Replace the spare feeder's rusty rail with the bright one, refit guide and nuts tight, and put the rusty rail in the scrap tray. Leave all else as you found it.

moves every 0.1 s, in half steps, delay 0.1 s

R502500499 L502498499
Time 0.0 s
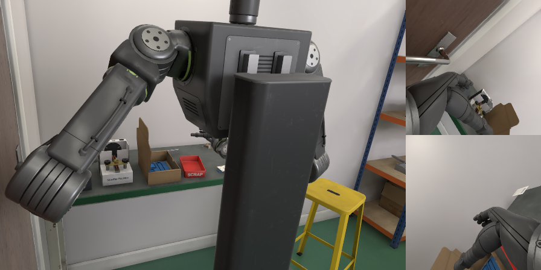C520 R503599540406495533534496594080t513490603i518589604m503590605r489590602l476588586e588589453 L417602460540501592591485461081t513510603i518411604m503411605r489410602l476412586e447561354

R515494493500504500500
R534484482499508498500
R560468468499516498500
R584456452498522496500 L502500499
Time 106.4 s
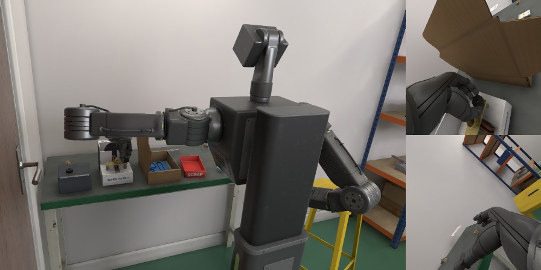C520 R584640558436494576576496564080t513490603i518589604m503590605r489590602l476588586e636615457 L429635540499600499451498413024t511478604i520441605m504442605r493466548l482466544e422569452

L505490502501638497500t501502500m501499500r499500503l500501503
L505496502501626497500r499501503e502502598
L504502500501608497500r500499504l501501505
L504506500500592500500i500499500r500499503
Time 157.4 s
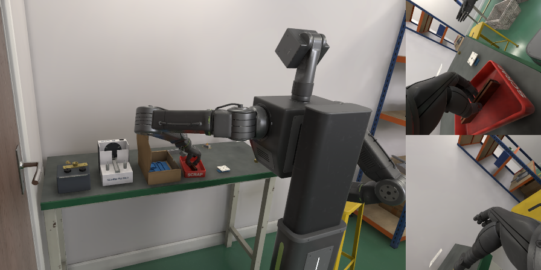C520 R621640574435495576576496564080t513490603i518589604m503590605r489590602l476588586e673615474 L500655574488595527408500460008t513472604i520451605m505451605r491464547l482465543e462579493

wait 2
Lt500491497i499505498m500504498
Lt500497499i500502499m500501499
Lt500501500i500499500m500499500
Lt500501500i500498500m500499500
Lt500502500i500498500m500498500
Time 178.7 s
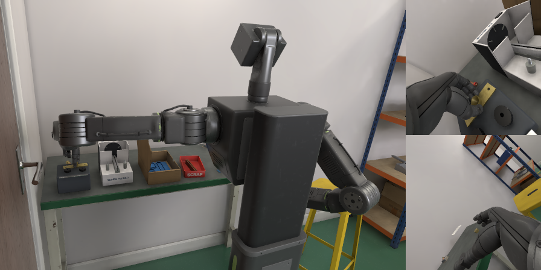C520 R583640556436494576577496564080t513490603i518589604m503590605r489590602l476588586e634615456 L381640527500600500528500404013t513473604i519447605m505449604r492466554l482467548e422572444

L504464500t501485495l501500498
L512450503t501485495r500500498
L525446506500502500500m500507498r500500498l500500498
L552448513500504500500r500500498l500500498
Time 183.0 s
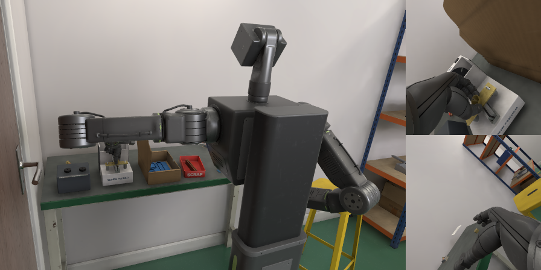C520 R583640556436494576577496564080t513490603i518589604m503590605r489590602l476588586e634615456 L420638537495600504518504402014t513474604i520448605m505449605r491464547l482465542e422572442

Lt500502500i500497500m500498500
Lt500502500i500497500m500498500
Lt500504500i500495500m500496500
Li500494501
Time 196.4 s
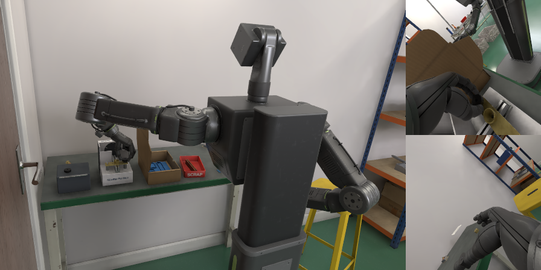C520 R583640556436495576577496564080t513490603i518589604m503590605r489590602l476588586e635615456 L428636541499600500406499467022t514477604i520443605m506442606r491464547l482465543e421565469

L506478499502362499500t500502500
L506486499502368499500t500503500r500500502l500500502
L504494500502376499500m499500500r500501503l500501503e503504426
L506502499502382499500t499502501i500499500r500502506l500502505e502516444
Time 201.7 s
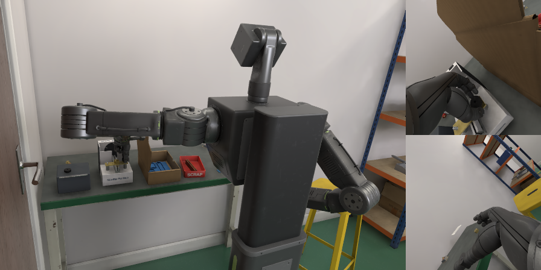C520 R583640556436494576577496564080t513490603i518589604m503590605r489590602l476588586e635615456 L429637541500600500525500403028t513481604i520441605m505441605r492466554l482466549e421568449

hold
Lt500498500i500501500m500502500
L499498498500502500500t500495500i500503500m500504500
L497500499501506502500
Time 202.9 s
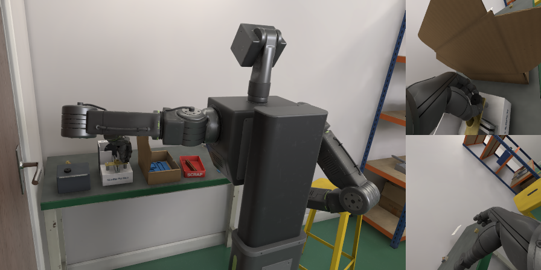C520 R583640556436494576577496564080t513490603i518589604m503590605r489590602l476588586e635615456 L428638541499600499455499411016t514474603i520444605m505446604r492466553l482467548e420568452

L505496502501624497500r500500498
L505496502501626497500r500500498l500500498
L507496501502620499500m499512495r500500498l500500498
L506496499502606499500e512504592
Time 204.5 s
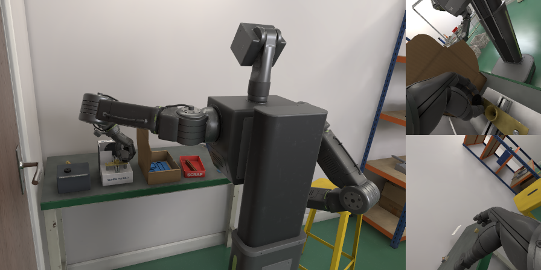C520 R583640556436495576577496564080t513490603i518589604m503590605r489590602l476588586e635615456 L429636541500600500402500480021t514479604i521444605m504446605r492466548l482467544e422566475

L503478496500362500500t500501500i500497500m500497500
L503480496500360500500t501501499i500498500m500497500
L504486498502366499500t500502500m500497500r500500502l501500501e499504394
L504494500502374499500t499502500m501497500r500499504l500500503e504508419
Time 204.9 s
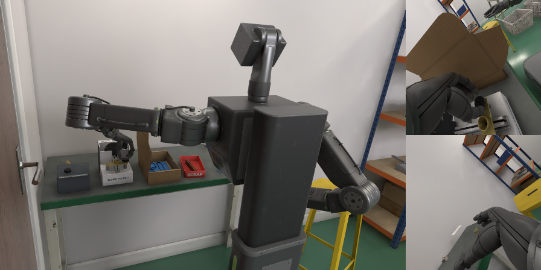C520 R583640556436494576577496564080t513490603i518589604m503590605r489590602l476588586e635615456 L429634541499600498447498415025t514480604i521442605m504443605r492466549l482467544e420565456

Re499500498 L505500502503382501500r500500504e505516440
L507504501502388499500i499499500l500501504
Re502498499 L505508502504400500500r500500502e502522481
L501516502504420500500r500500502l501500503
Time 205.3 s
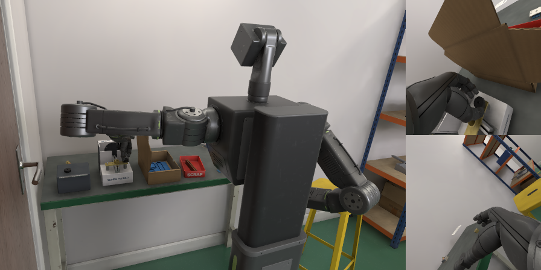C520 R583640556436494576577496564080t513490603i518589604m503590605r489590602l476588586e635615456 L429635541500600499508499400027t513481604i520441605m505441605r492466553l482468548e421567448

L499520503503446501500
L499514503503472501500r500500502
hold
hold
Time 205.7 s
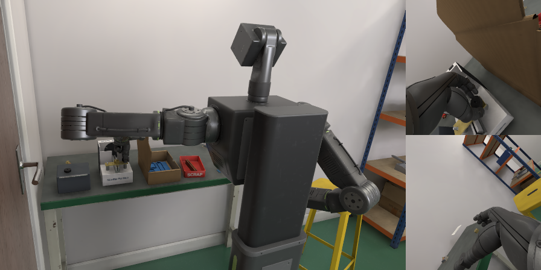C520 R583640556436495576577496564080t513490603i518589604m503590605r489590602l476588586e635615456 L429637541500600500526500403028t513481604i520441605m505441605r492466555l482467550e421569449

hold
L501498497500502500500t500498500i500501500m500501500
L499498498500504500500t500495500i500504500m500504500
L499498498500510500500
L499498498500518500500t499496500i500504500m500504500
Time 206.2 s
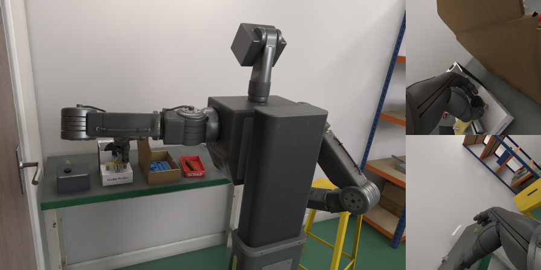C520 R583640556436494576577496564080t513490603i518589604m503590605r489590602l476588586e635615456 L429637541500600500523500403022t513478605i520443605m505444605r492466555l482467550e421569448

L501500497498546501500t499500500m500501501
L502500499498576501500t500493498m500502499
L500500500498600501500t501482494i499507498m500507497r500500498l500500498
L501500502500610500500t502474490i498512496m500511495
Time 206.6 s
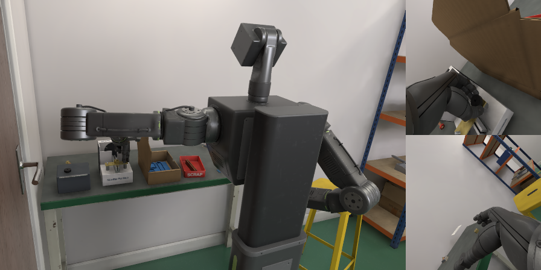C520 R583640556436494576577496564080t513490603i518589604m503590605r489590602l476588586e635615456 L429637541500600499495499400019t513477604i520444605m505445605r492466555l482467550e421569448

L503498501502616499500t502474489i498514495m500511495r500500498
L504496503504622498500t502475490i498516495m499513495r500500498l501500498
L505496502503624496500r500500498e499512582
L505496502501626497500r500500498l501500498
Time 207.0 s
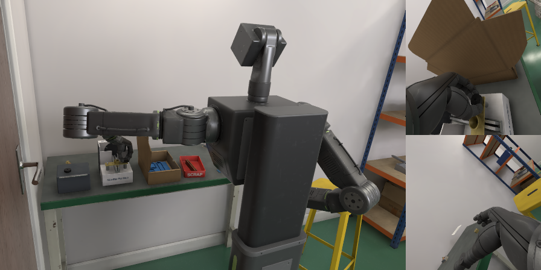C520 R583640556436495576577496564080t513490603i518589604m503590605r489590602l476588586e635615456 L428638541499600499433499426016t514474604i519445605m505447604r492466552l483467547e420570458

L505496502502618499500i499515495m500510496r500500498l500500498
L504498500500606500500t501477491i499513496m501508497r500500498e513504589
L506498499500592500500t500479492i499511496m501507497r500500498l500500498e515484588
Re502500499 L506498499498572501500t500482494i498510497m501506498r500500498e518460580
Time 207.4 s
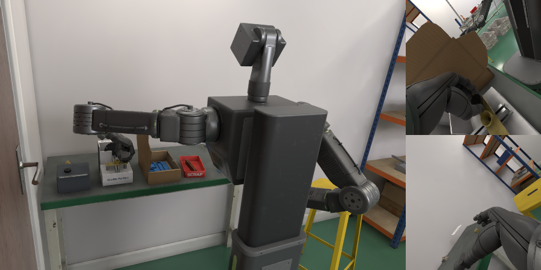C520 R583640556436495576577496564080t513490603i518589604m503590605r489590602l476588586e635615456 L429638541501600501400501491016t514475604i520446605m505447605r492466550l482467545e422571474

L505496497499544503500t500483495i498508497m500505498r500499498l500499498
L504496498499520503500t500484495m500504498
Lt500484495i499507498
Lt500484495r499499499l500499499
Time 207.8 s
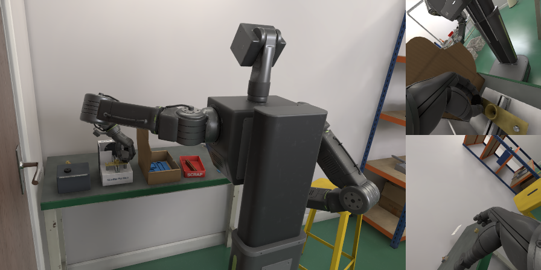C520 R583640556436495576577496564080t513490603i518589604m503590605r489590602l476588586e635615456 L429637541501600501401501511017t513476604i520446605m505447605r492465548l482466543e423567480

L504498498t500482494i499508498m500505498
L504496498498494501500t500490498i499505499m500503499
L504494498498484501500t500499500i500501500m500501500r501500500l500501500
L504492498499456503500t500501500i500499500m500499500r501501501e491490462
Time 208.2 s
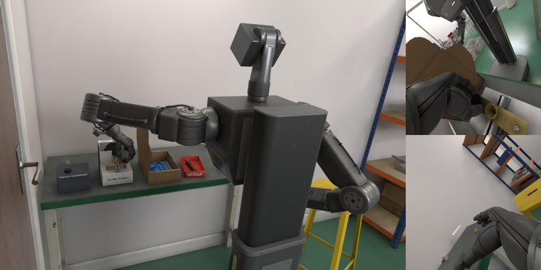C520 R583640556436495576577496564080t513490603i518589604m503590605r489590602l476588586e635615456 L429637541501600500400501508018t513477605i520445605m505447605r491464547l482465543e423567480

L504486498501418502500t500501500i500498500m500498500
L504482498501382502500t500501500i500497500m500497500
L501478497500362500500t501502500i500497500m500497500
L503480496502360499500m500497500
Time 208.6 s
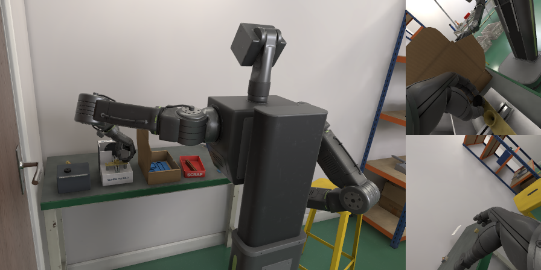C520 R583640556436494576577496564080t513490603i518589604m503590605r489590602l476588586e635615456 L429636541499600500408499461023t513479605i520443605m505444605r492465548l482466543e420565465

L504486498502366499500t500502500m500497500r500500502l501500503e499504394
L504494500502374499500i500499500r499499504
L505500502502380499500r499500504l500501505e503514441
L505504502503384501500t499500500
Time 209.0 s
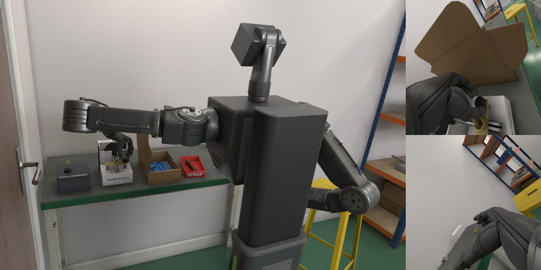C520 R583640556436494576577496564080t513490603i518589604m503590605r489590602l476588586e635615456 L429634541499600498471498404027t513481605i520441605m505441605r492465551l482467546e421566450

Re499500498 L505510502504398500500r500500502l500501503e502524481
L502516504504422500500r500500502
L499518503503450501500
L500512500503474501500l500500501
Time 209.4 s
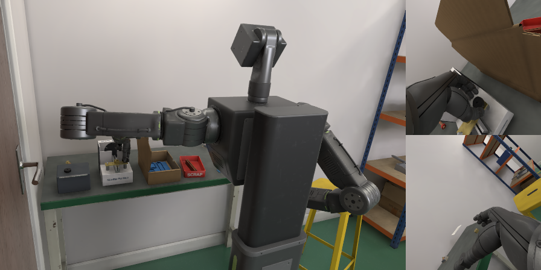C520 R583640556436494576577496564080t513490603i518589604m503590605r489590602l476588586e635615456 L429636541500600500519500402027t513481605i520441605m505441605r492465554l482468549e421569448

Lr500500501
L502500499
hold
Lr500501501
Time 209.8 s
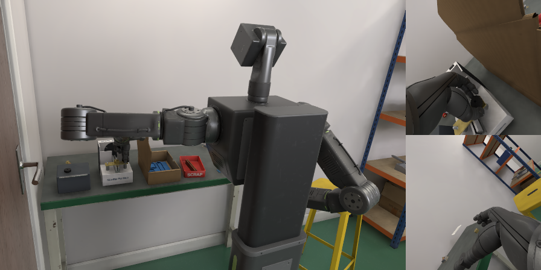C520 R583640556436494576577496564080t513490603i518589604m503590605r489590602l476588586e635615456 L429637541500600501526501403027t513481605i520441605m505441605r492465555l482468550e421569448

L500498500500502500500t500494500i500505500m500504500
L499498498500504500500
L499498498500506500500t500494500i500505500m500504500
L499498498500510500500t500497499i500501500m501500500
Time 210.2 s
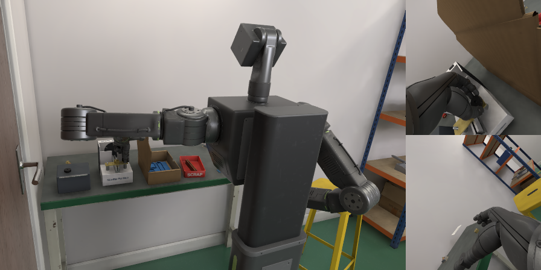C520 R583640556436494576577496564080t513490603i518589604m503590605r489590602l476588586e635615456 L429637541500600501524501403020t513477605i520446605m505445605r492466555l482468550e421569448

L502500499498532501500t501489497i499504499m500503499r500500499l501499499
L502502499498564501500t501483494i499507497m500506497r500500497l501500498
L502500499498590501500t500482494i499508497m499507497
L500500500500606500500t500480492i499510496m499509496l501500498
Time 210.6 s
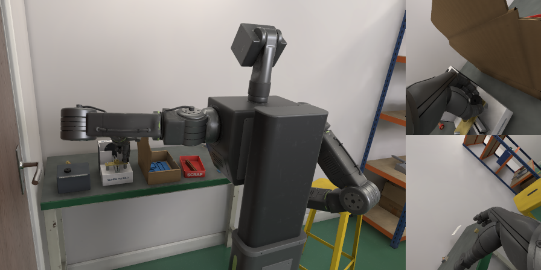C520 R583640556436494576577496564080t513490603i518589604m503590605r489590602l476588586e635615456 L429638540500600499494499400017t514475604i520446605m505445604r492466553l482467548e421569448

L501498502502612499500t501475489i498513495m499512495r500500498l501500498
L501498502502618499500t501475489m500512495r500500498
L502498504501622497500t501474489i498514495m500513495r500500498l500500498
L502498504501626497500t500475489r500500498l500500498e501512592
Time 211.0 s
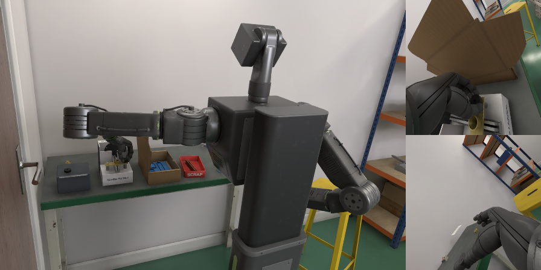C520 R583640556436494576577496564080t513490603i518589604m503590605r489590602l476588586e635615456 L429638540499600500426499432015t515474604i520447604m505446604r492467551l483467546e420570456

L504498503501624497500
L504496503502612499500t499476490i497512496m500511495r500500498l500499498
L505498502500598500500t499478491i497511497m500510496r500499498e513502589
L505498502498586501500t498480493i498509498m500508497e516470592
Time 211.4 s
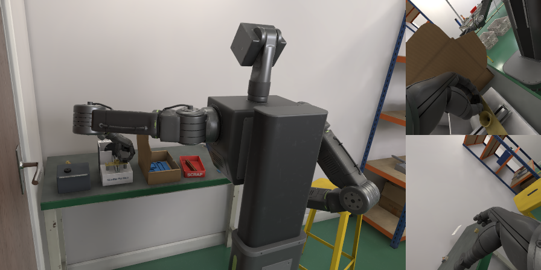C520 R583640556436495576577496564080t513490603i518589604m503590605r489590602l476588586e635615456 L429638541500600501401501484016t515474604i520447605m505446604r492466549l482466544e421572471

Re501500502 L505498502498560501500t498481493i499509497l500499499e517458574
Lt498482494m500507498r500499499
Lt497484495i499507498m500506498
Li499506498m500505498l500499500
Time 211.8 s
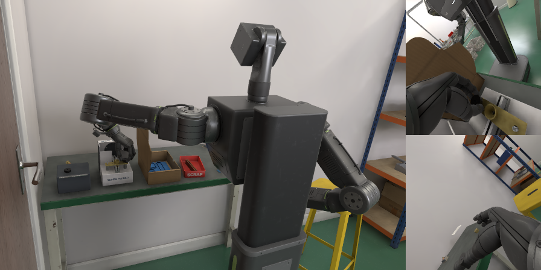C520 R583640556436494576577496564080t513490603i518589604m503590605r489590602l476588586e635615456 L429638541501600501401501510017t514476604i520447605m505446605r492465548l482466543e423567480

Lt497484495r499499499
Lt497488496i499505498m500504498
L505496502498490501500t499495499i499502500m500502500r500499500
L505494502498474501500t500501500i500499500m499500500r501501500l500501500
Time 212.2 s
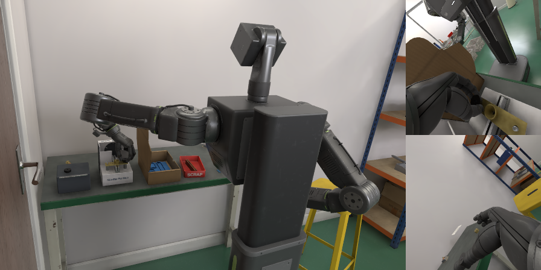C520 R583640556436494576577496564080t513490603i518589604m503590605r489590602l476588586e635615456 L429638541501600501400501509018t514476604i520447605m505446605r491464547l482465543e423567480

L503488501499436503500t500501500m500499500
L503484501499398503500t500501500i500498500m500498500r500501500
L504478498500370500500t500501500i500498500m500497500
L503476496502360499500t500503500i500497500m500496500
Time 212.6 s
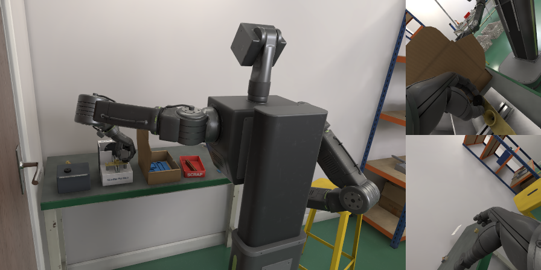C520 R583640556436495576577496564080t513490603i518589604m503590605r489590602l476588586e635615456 L429636541499600500408499460022t514479605i520444605m505444605r492465547l482466543e421566467

L503482496502364499500m500498500
L504490498502372499500m500498500r500501502l500500502
L506498499502378499500t499501500i499499500r500501505l500501503e503508430
L506504499502384499500i499499500l501501506
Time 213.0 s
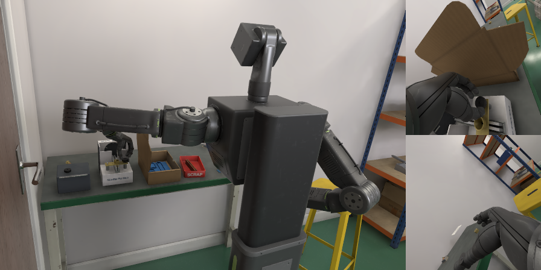C520 R583640556436494576577496564080t513490603i518589604m503590605r489590602l476588586e635615456 L429634541499600499463498407027t514481605i521442605m505441605r492466549l481466544e420565451

Re502500499 L505508502502388499500t499500500l501501504e503526472
L502514504504408500500r500500502l501501503
L499518503503434501500r500500502
L499516503503464501500l500500502
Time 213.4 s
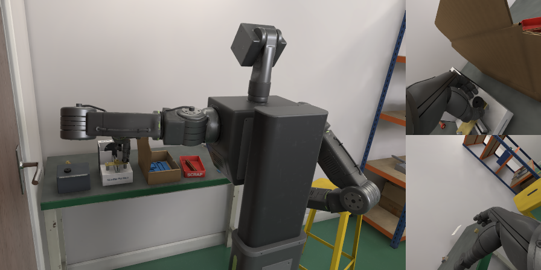C520 R583640556436494576577496564080t513490603i518589604m503590605r489590602l476588586e635615456 L429636541500600500519500402028t513481605i520441605m505441605r492467553l482467549e421569448

Lr500500502
hold
L502498499500498500500
hold
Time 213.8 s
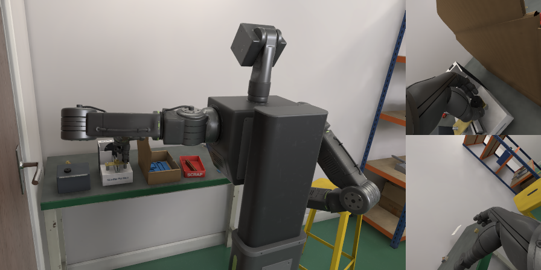C520 R583640556436494576577496564080t513490603i518589604m503590605r489590602l476588586e635615456 L429637541500600500525500403028t513481605i520441605m505441605r492467555l482467550e421569449

L502498499
Lt500496500i500502500m500502500
L499500498500502500500t500494500i500505500m500504500
L499500498500504500500
L499498498500510500500t500498500i500505500m500504500
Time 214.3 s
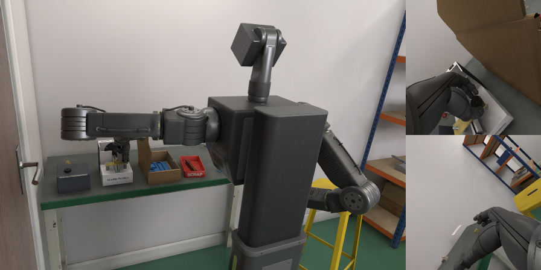C520 R583640556436494576577496564080t513490603i518589604m503590605r489590602l476588586e635615456 L429637541500600500525500403022t513478605i520444605m505443605r492467555l482467550e421569448

L501498497501518502500t500494498i500502499m500501499
L501500497498548501500t501483494i499507497m500506497r500499498l500500498
L501500497498576501500t502473489i498511496m500511495r500500497
L500500500500600500500t502473489i498513496m500513495l501500498
